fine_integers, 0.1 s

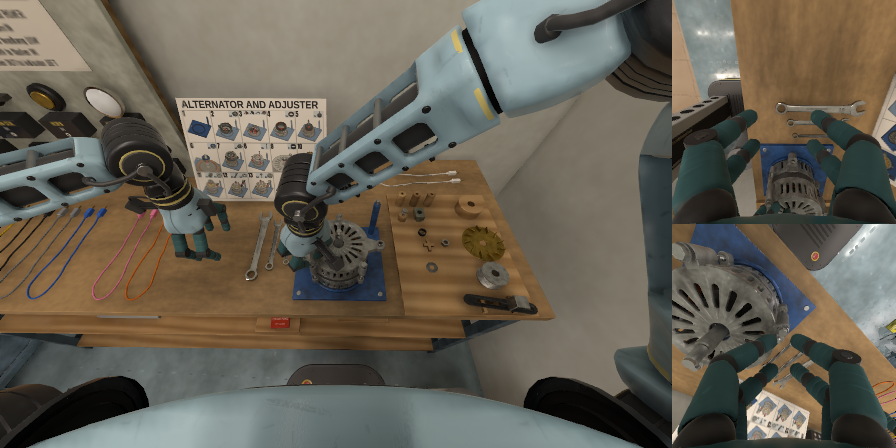R 361 65 144, 12 10 -99, -66 75 0, 13, tips 18 -15 131, 19 15 131, -19 15 131, -19 -15 131. L 379 260 164, 1 0 -100, 100 0 1, 55, tips 19 35 132, 19 -36 131, -19 -35 131, -19 35 131. Base. Head 0 54. Camera 125 3 578, 58 0 -81, 0 -100 0
36102,6548,14410,-10526,27964,824,1288,1847,-1453,13110,1857,1455,13097,-1857,1451,13082,-1857,-1469,13099,37883,26032,16370,22221,22134,44,5483,1870,3548,13153,1857,-3555,13131,-1857,-3525,13107,-1857,3464,13113,0,0,0,15,9498

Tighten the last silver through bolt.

35306,7239,16525,-18473,24122,1143,1301,1847,-1453,13151,1857,1436,13064,-1857,1477,13079,-1857,-1406,13093,37901,26007,16359,22233,22145,57,5459,1870,3608,13143,1857,-3548,13145,-1857,-3513,13134,-1857,3434,13124,-7,14,1,-1,9497
